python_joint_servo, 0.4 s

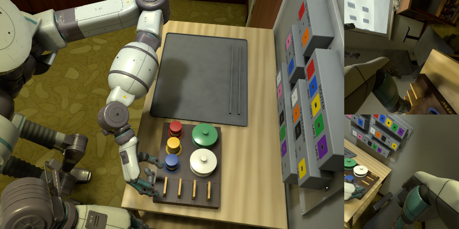R joints 44 104 19 127 -87 74 -138, 576 -395 321, 0 0 -100, 100 0 0, 119, tips 21 -14 152, 30 130 154, 6 130 155. L joints 135 23 -100 127 37 -56 20, 629 -183 126, 71 0 -70, 0 100 0, 49, tips 21 -10 153, 21 -106 155, 9 -54 93. Torso joints 282. Base. Camera 727 -524 1060, -7 54 -84, 99 12 -1
right.servo_j([0.761, 1.807, 0.328, 2.214, -1.522, 1.290, -2.408])
right.gripper.move(0.119)
right.move_thumb(0.021, -0.014, 0.152)
right.move_index(0.030, 0.130, 0.154)
right.move_middle(0.006, 0.130, 0.155)
left.servo_j([2.362, 0.398, -1.753, 2.214, 0.641, -0.983, 0.352])
left.gripper.move(0.049)
left.move_thumb(0.021, -0.010, 0.153)
left.move_index(0.021, -0.106, 0.155)
left.move_middle(0.009, -0.054, 0.093)
torso.move(0.282)
base.move(0.000, 0.000, 0.000)

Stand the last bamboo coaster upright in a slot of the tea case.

right.servo_j([0.761, 1.810, 0.329, 2.211, -1.518, 1.289, -2.409])
left.servo_j([2.456, 0.395, -1.690, 2.265, 0.768, -1.032, 0.361])
left.move_thumb(0.022, -0.010, 0.153)
left.move_middle(0.009, -0.054, 0.092)
torso.move(0.280)
